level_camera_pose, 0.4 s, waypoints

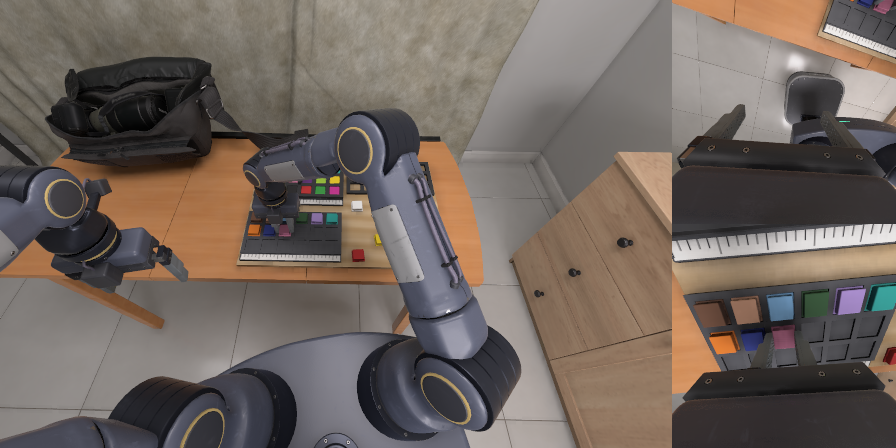R -144 675 435, 5 100 -5, 100 -5 -1, 29. L -326 464 193, 0 100 0, 99 0 17, 110. Base. Camera 716, 0 83 55, 100 0 0
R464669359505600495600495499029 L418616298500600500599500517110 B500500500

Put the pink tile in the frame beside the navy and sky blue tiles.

R464669359500600500600500498000
